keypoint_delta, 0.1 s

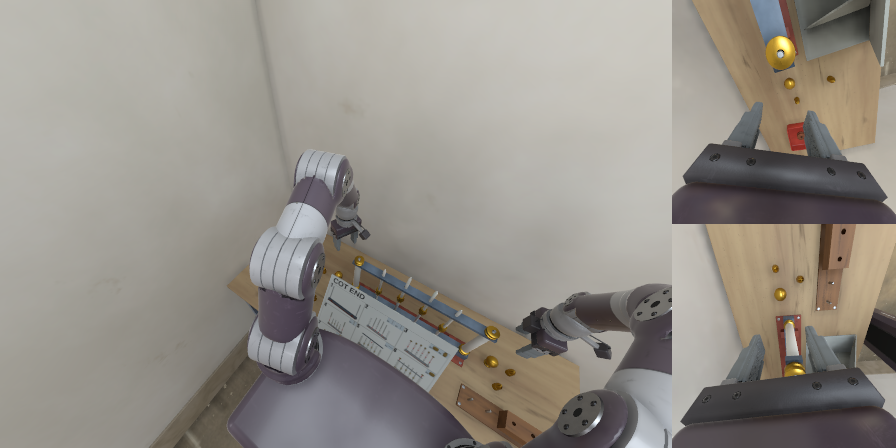R 526 711 179, -1 100 0, -45 -1 -89, 58. L 34 692 509, 1 100 0, -88 1 -47, 58. Base. Camera 973, 0 76 66, 100 0 0

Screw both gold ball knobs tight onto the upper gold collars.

R514532495497500502505500498 L486519515507500488492500511 B500500500
